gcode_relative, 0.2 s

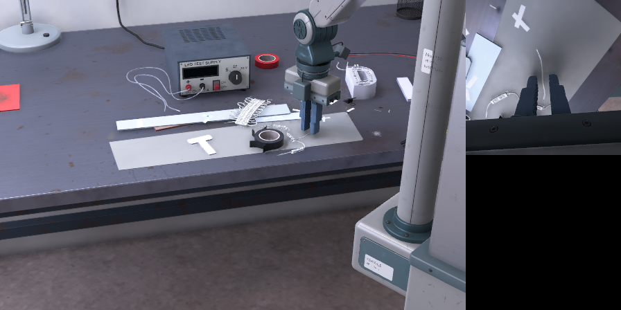R 214 580 20, -1 -1 -100, 1 -100 1, 14. Camera -927 -293 810, 62 59 -52, 69 -72 0

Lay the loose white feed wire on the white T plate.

G91 G1 X0.2 Y0.0 Z-2.6
